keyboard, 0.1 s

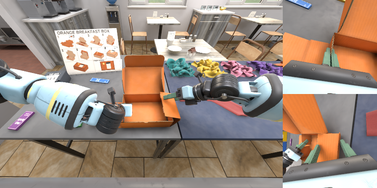R 148 366 302, -60 71 37, 80 51 30, 67. L -96 413 292, 0 69 72, 100 0 1, 2. Base. Head 0 48. Camera 455, 0 74 67, 100 0 0

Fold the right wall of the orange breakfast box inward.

R> a4 f1 s1 l1 x4 L> x2
